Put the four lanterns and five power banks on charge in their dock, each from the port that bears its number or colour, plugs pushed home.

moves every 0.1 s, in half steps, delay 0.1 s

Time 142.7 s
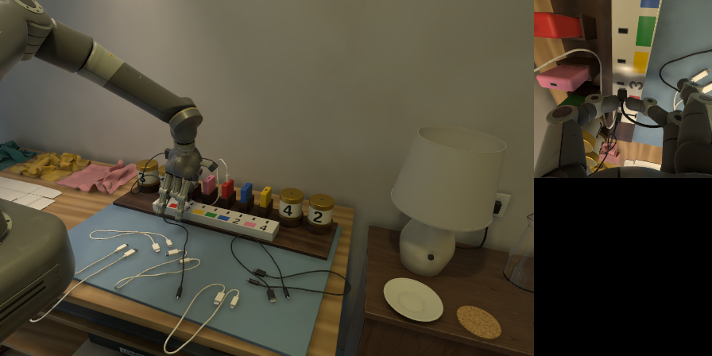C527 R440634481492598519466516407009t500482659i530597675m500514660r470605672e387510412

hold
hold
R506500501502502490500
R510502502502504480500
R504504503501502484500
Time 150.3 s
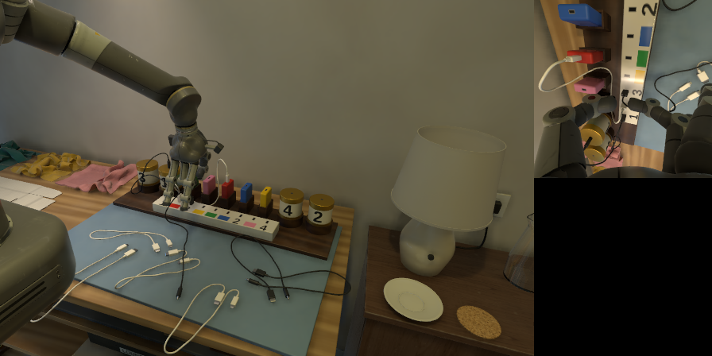C527 R450617477506598521466522409015t500479657i530623658m500517658r470619662e381501407

R501438435484524507500e488458476
R503460417482530507500e490464478
R504484407481534507500m500501500r500502498e491478484
R503500403477536506500e493490493
R503510403475540506500r500501499e494500499
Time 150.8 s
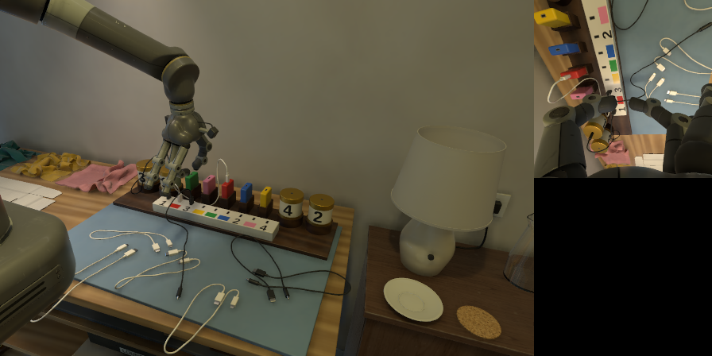C527 R450603457504600507444508418017t500479658i530624657m500519660r470624658e377489400

R503512403475542504500
R503514403473542501500
R503514403472542499500
R503516403472542497500
R503522405472542495500
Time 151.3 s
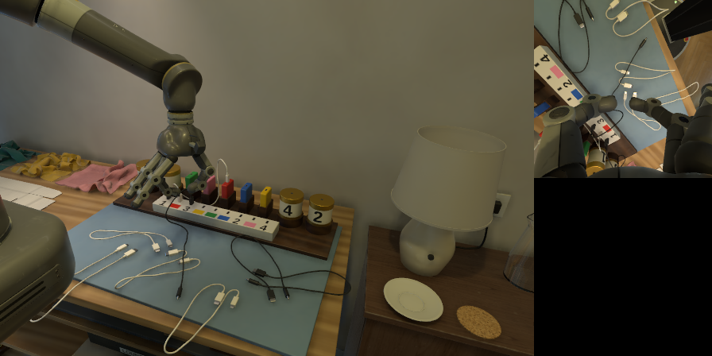C527 R451606430500599484416491446018t500478658i530624657m500520660r470625657e375490400

R501538413473540493500
R501558425475536493500e499558526
R502578445477532492500
R502590468479528492500
R501592482481522493500
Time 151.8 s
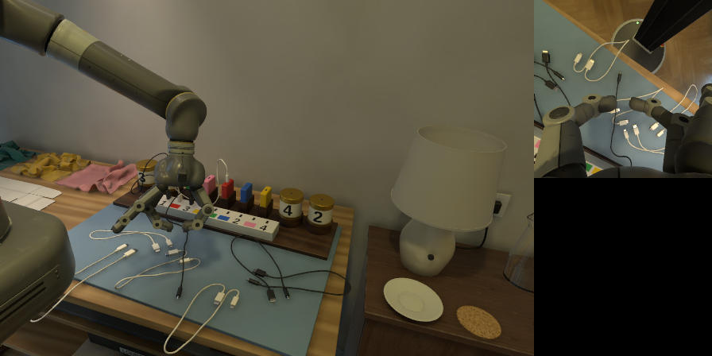C527 R451619408496592462402489483018t500478658i530624657m500520660r470625657e376502405

R502588490487516494500
R499576494494510497500
R499558496
R500538498
R500522498
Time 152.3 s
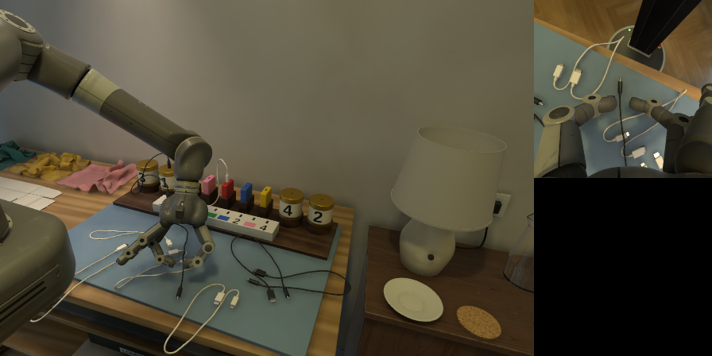C527 R451641404494588453400492498018t500478658i530624657m500520660r470625657e381520412

hold
hold
hold
hold
hold
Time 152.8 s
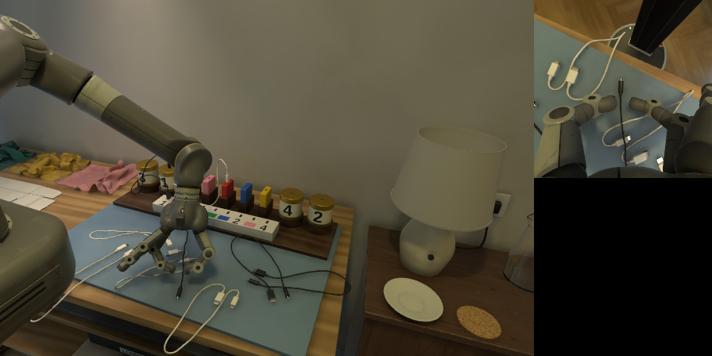C527 R451644404494588453400492497018t500478658i530624657m500520660r470625657e382522412

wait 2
R501514494
R500526488500498498500e496526501
R500530486e494530501
R498530487500498500500
R499526492
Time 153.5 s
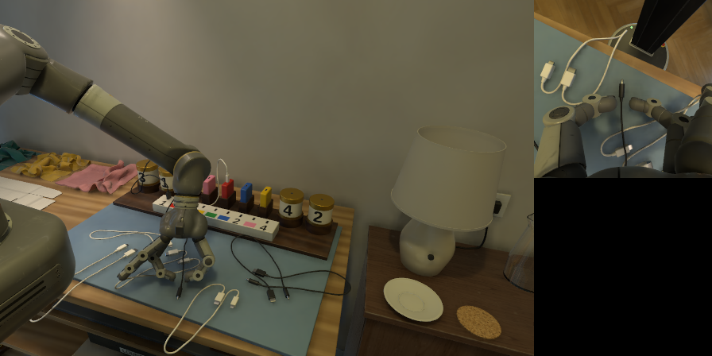C527 R451649402495588453400493496018t500478658i530624657m500520660r470625657e381526412

R501520496
R500516498
R500512498
R500506500
hold
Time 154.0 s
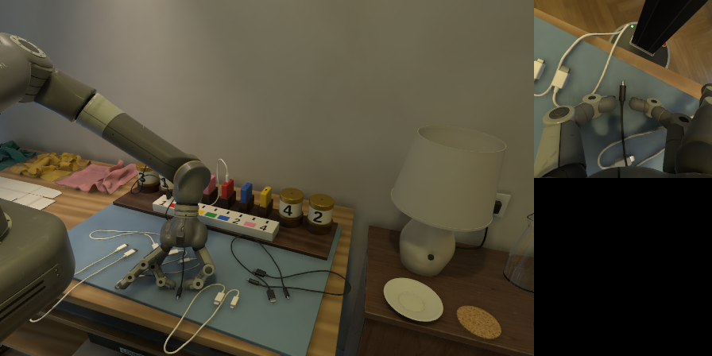C527 R451654401495588453400492496018t500479658i530624657m500520660r470625656e382529413

hold
Rt500505500m500495500
hold
Rm500495500
Rt500504500m500495500
Rm500495500
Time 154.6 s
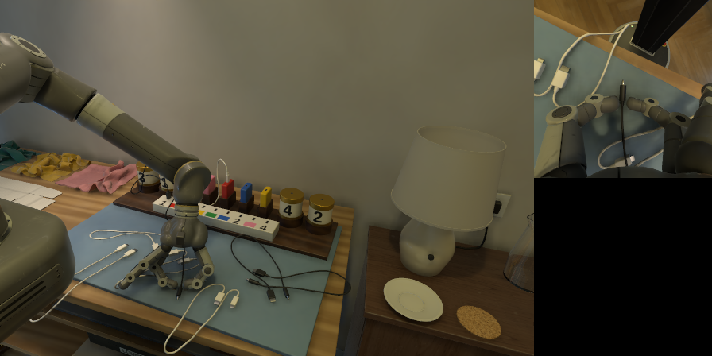C527 R452654401495588453400492496010t500482658i530624657m500515660r470625656e382529413

Rt500503500m500495500
Rt500504500m500495500
Rt500499500m500499500
Rt500504498i500497502m500493496r500496503
Rt500507496i500493506m500488493r500493506
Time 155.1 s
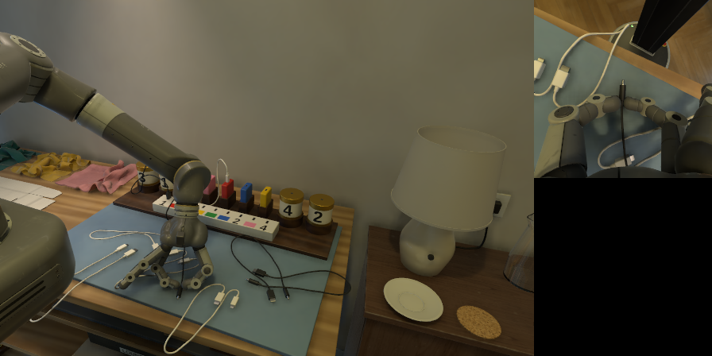C527 R452654401495588453400492496003t500484658i530624657m500511661r470625656e382529413

Rt500510495i500492506m500485491r500493506
Ri500492506r500493506
Ri500492506m500485491r500492506
Ri500492505
Ri500492505r500492506
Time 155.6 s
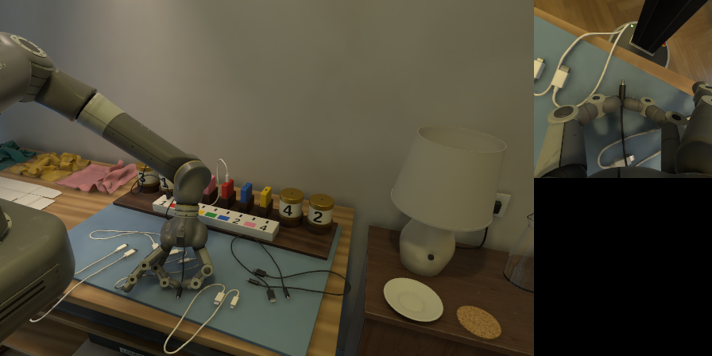C527 R451654401495588453400492496003t500484658i530614665m500511661r470622659e382529413

Ri500492505r500492506
Ri500492504
R500498498i500492504r500492506
R500486498i500493504m500484491
R500474498r500492506
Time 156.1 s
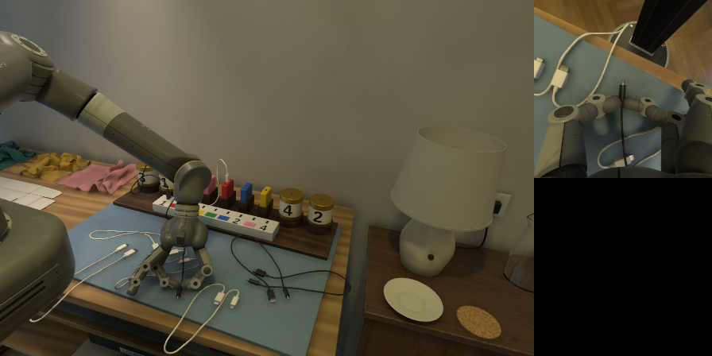C527 R451653401494588454400491496003t500484659i530601672m500511661r470617663e383529413

R500464500t500508495i500495503m500486492r500492505
R500460500t500506496i500495502m500490494r500492505
R500464500t500505497m500492496r500492505
R500472500i500499501r500492505
R500482500r500492504
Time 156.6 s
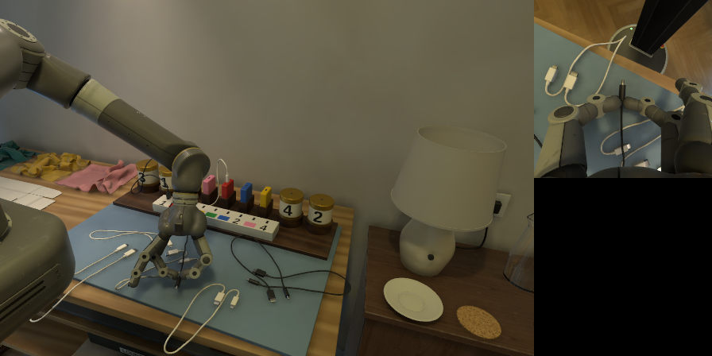C527 R451644401495588453400492496003t500484659i530594676m500511661r470605671e380522412

R500490500
hold
Rr500497501
hold
hold
R500480502502498502500
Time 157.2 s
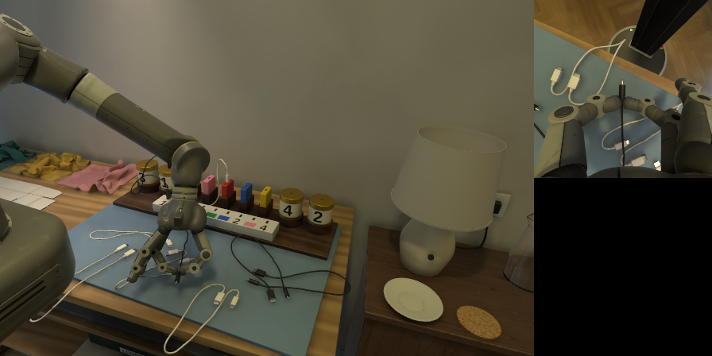C527 R451642401495588453400492496003t500484659i530595677m500511661r470595676e380520411

R499458506504494503500
R498436510506490503500
R496418513507488505500e483440479
R495406519511484508500t500506497m500491495e485430473
R495402528510480510500t500507496m500489494e487424469
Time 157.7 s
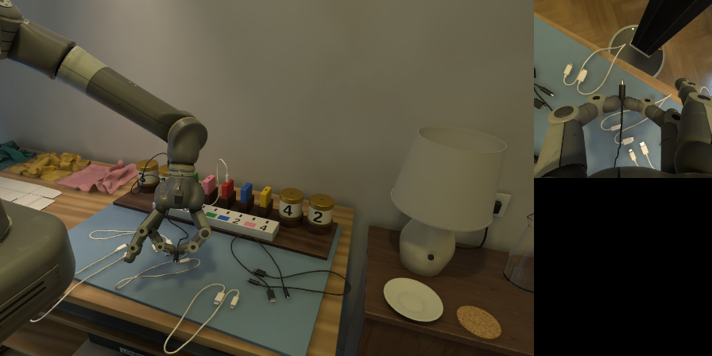C527 R451626404495591458401489487003t500484659i530595677m500511661r470595676e377509408

R490410547512478510500t500508496m500488493e493430470
R484426566514476511500t500509495m500487492
R481450586514474511500m500485491
R478474598516474511500t500510494m500484490
R478488602519472509500t500509495m500486492
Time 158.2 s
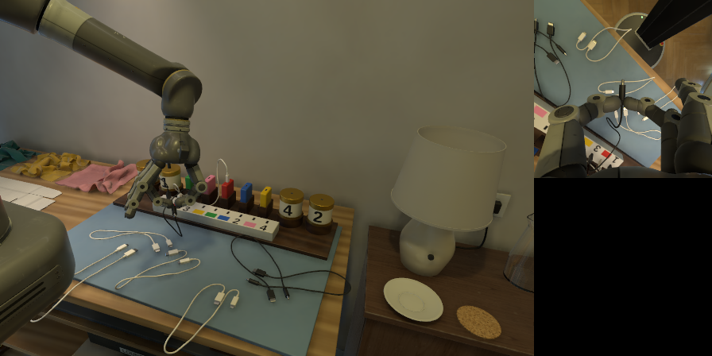C527 R446606422494595470409483463003t500484659i530595677m500511661r470595676e375492401

R478492600519472507500t500510494m500485491
R477494597519472507500m500484490
R478496598519470507500e509506508
R478496600519470505500e508510510
R476496599519470505500e514510511
